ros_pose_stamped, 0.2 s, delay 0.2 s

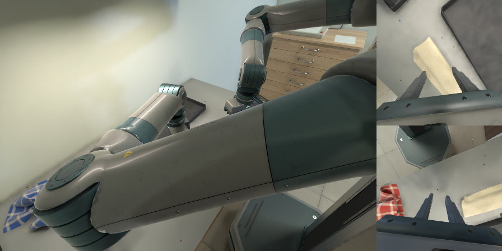R 390 -1 842, 8 0 -100, 50 86 4, 40. L 511 221 834, 0 -1 -100, 88 -47 0, 84. Base. Camera 194 531 1378, 48 -56 -67, -79 -61 -5
right_pose: {position: {x: 0.3904, y: -0.0015, z: 0.8418}, orientation: {x: 0.260, y: 0.965, z: 0.011, w: 0.041}}
right_gripper: {position: 0.0397}
left_pose: {position: {x: 0.5114, y: 0.2213, z: 0.8344}, orientation: {x: 0.857, y: 0.516, z: -0.001, w: 0.003}}
left_gripper: {position: 0.0840}
base: {forward: 0.0000, left: 0.0000, turn_left: 0.000}

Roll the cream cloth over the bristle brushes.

right_pose: {position: {x: 0.3905, y: -0.0017, z: 0.8417}, orientation: {x: 0.260, y: 0.965, z: 0.012, w: 0.040}}
left_pose: {position: {x: 0.5140, y: 0.2267, z: 0.8290}, orientation: {x: 0.763, y: 0.646, z: 0.001, w: 0.002}}
base: {forward: 0.0000, left: -0.0002, turn_left: -0.001}
